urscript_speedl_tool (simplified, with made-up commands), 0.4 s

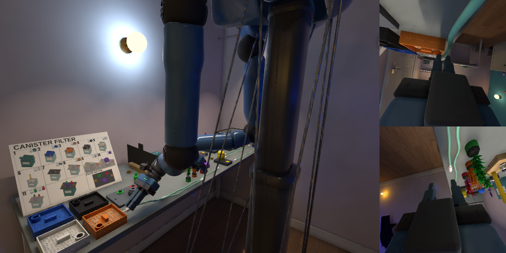R 75 401 940, 39 78 48, -74 -4 67, 40. L -218 430 649, -52 61 -60, 76 0 -65, 10. Base. Camera 1294, 0 17 99, 100 -3 0

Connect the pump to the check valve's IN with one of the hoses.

right: speedl(in_tool([0.136, 0.058, -0.007, 0.08, -0.33, 0.08]), a=5)
right: rq_move(147)
left: speedl(in_tool([-0.149, -0.022, 0.122, 0.01, 0.07, 0.01]), a=5)
left: rq_move(254)
set_base([0.000, 0.000, 0.000])
